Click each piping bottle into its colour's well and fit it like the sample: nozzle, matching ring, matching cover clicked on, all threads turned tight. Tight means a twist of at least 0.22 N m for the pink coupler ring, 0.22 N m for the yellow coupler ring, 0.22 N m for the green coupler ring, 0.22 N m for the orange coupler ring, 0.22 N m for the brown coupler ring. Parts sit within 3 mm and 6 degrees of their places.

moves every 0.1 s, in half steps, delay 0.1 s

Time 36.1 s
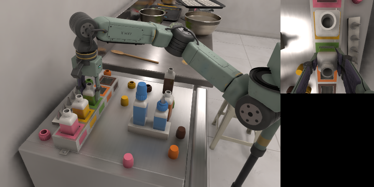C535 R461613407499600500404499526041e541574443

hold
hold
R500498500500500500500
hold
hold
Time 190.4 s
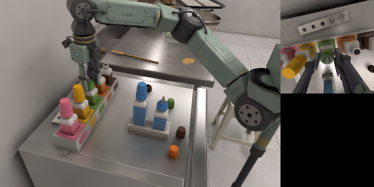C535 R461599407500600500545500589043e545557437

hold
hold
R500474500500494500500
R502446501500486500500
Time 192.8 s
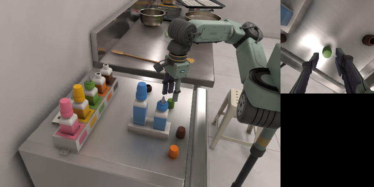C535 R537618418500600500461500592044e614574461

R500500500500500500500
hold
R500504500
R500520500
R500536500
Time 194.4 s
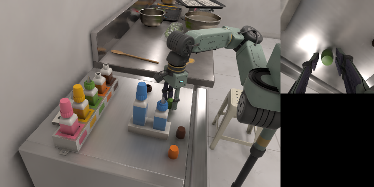C535 R537627418500600500461500592044e615578463

hold
R500500500500500500460
hold
hold
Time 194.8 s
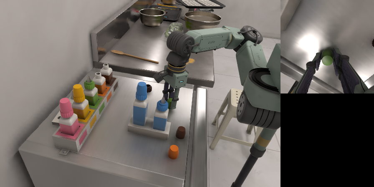C535 R537627418500600500461500592031e615578463

hold
hold
hold
hold
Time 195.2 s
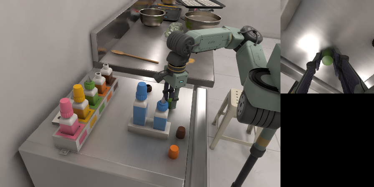C535 R537627418500600500461500592030e615578463

hold
R498476499500492500500
R491450499500484500500
R465436495500478500500
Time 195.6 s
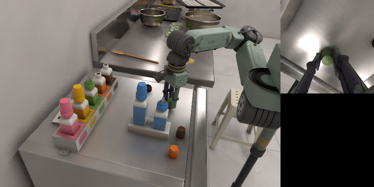C535 R537624418500600500457500591030e614576462

R440434491500474500500
R419440487500472500500
R408446485500472500500
R403450485500472500500
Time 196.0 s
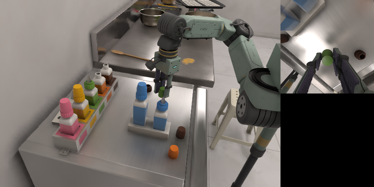C535 R522610416500600499441501580030e594569462

R403452485502474501500
R403454485502474501500
R402454484501472503500
R399454484501472503500
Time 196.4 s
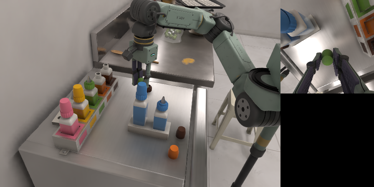C535 R501599413501600500425501567030e572564456

R401454485501472503500
R401452485501472503500
R402454486502474501500
R405458486502474501500
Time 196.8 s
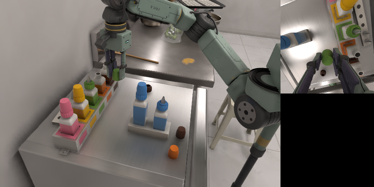C535 R480588410501600499413501549030e552560445

R410464486501472503500
R433480491501476503500
R454496495501482503500
R477504500502490501500
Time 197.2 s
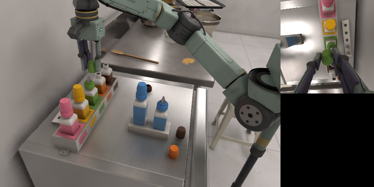C535 R463582407501600499405501532030e539559434

R493504500502496501500
R499500502
hold
R500500500
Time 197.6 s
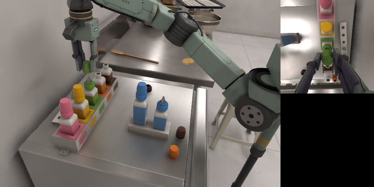C535 R461582407500600500404500529030e539559433

R501504498
R500520500
R502538501
R502544501
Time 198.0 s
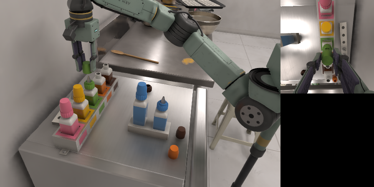C535 R461585407500600500404500529030e539561435

R500538500
R498530499
R500528500
R502524501
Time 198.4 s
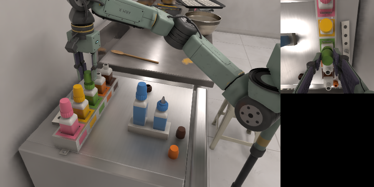C535 R461593407500600500404500529030e540564438

R500520500
R500526500
R500532500
hold
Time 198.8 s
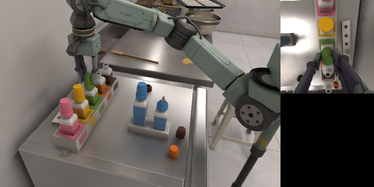C535 R461594407499600500404499529030e540565438

hold
R500522500
R500510500
R500504500
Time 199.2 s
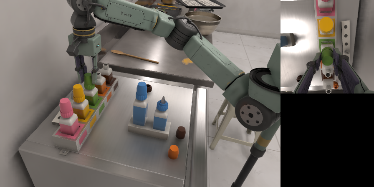C535 R461594407499600500404499529030e540565438

R500498500
R500496500
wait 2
R500500500500500500500
hold
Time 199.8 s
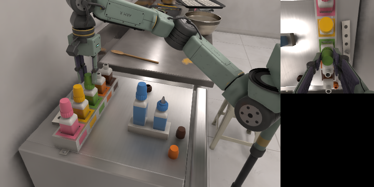C535 R461594407499600500404499529030e540565438

hold
hold
R500500500500500500512
hold
hold
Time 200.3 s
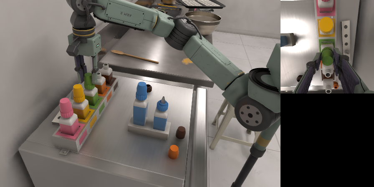C535 R461594407499600500404499529036e540564438

hold
hold
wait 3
R500472500499498497500
R499444502499494497500
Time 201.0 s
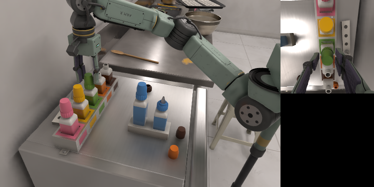C535 R461594407499600500404499529042e540563437

R492438505500492500500
R481454512500490500500
R460484530500488500500
R440514543500488500494
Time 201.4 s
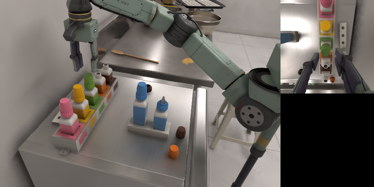C535 R458582409500600499403500522042e536559430

R434540549500490500500
R437556545502490501488
R447570540502488501500
R458580533502488501500
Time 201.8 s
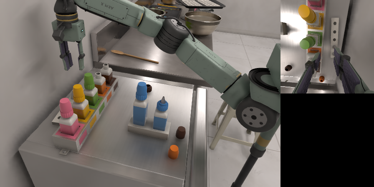C535 R445591419501600499401501515030e527565423

R473590521502490501500
R485590509501490503500
R492572505501490503500
R498550503502492501500
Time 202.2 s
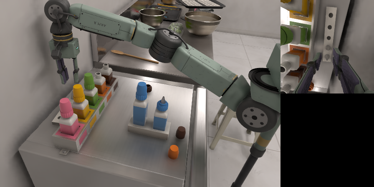C535 R440610423500600500400500506030e527574428

R500526500
hold
hold
hold
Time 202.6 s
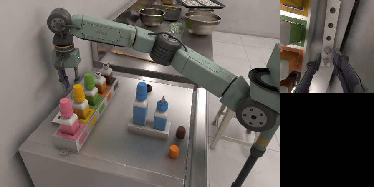C535 R440615423500600500400500504030e527576429

R500520500
R501540498
R500544500
R500532500
